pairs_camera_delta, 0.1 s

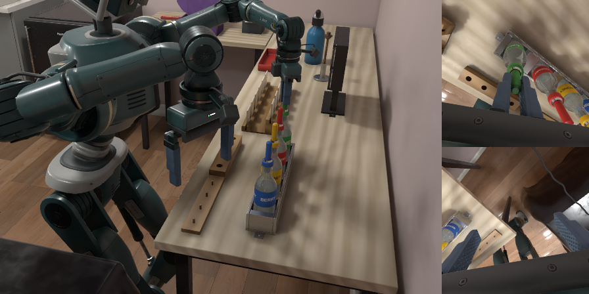R -34 32 814, -1 87 49, -71 34 -62, 110. L 190 -141 1368, 0 87 49, 16 49 -86, 14. Base. Camera 773, 2 -87 -49

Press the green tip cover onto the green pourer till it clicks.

R: position x=+2 y=-1 z=+0 rotation rx=+0.0 ry=-0.1 rz=+0.1 | L: position x=+0 y=-2 z=-1 rotation rx=+0.0 ry=-0.3 rz=+0.7 grip=-14
